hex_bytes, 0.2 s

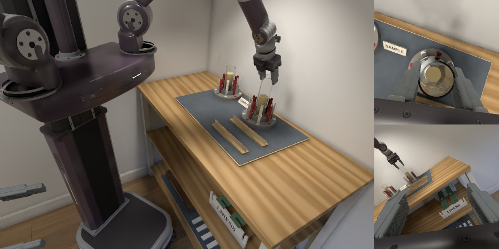R -279 389 245, 93 7 36, 31 38 -87, 94. L 353 368 876, 37 89 28, 60 1 -80, 49. Base. Camera 1408, 1 57 82, 100 -2 0

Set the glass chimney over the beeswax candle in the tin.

80080080080080080000077F7FF8F780080080094B800800800
